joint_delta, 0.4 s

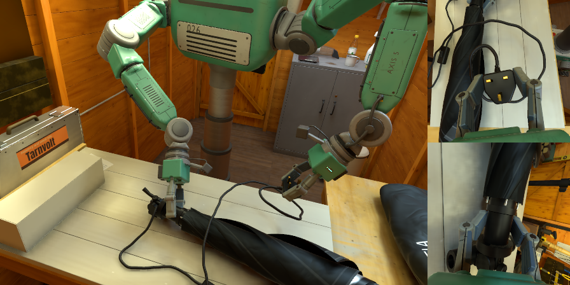R joints 82 -16 53 70 27 39 29, 543 213 45, 61 46 -64, 68 10 72, 37. L joints 141 36 -24 115 -133 34 -150, 400 438 154, 23 -53 -82, -91 -41 0, 47. Torso joints 462. Base. Camera 944 546 561, -74 -44 -50, -55 83 8

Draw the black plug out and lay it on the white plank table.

R501500501502499502501490 L430642650579535273421490 B500500500
